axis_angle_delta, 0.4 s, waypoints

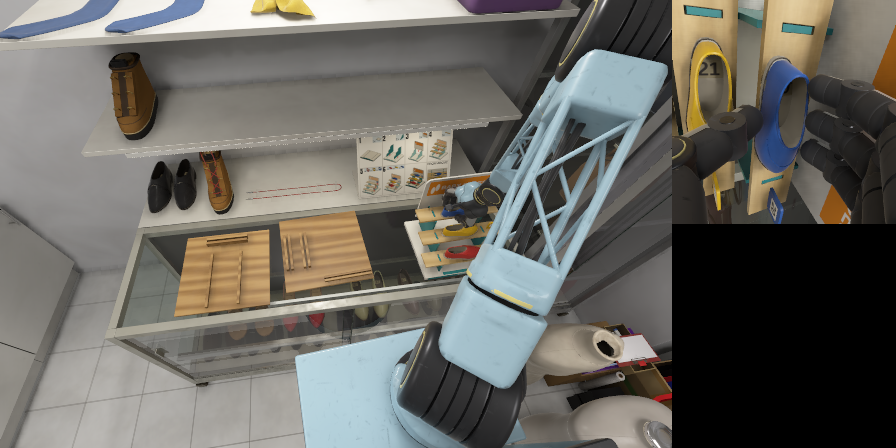R 611 -376 1108, 45 -5 -89, 89 6 45, 34, tips 0 -29 176, 30 27 178, 0 28 178, -30 27 178. Base. Head -12 53. Camera 11 186 1960, 59 -12 -80, -20 -98 0

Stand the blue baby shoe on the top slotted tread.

position: -0.6 -0.4 0.6; rotation: 0.22 -0.96 -0.19 12.7; gripper: 3.4; thumb: 0.0 0.0 0.0; index: 0.0 0.0 0.0; middle: 0.0 0.0 0.0; ring: 0.0 0.0 0.0
base: 0.0 0.0 0.0
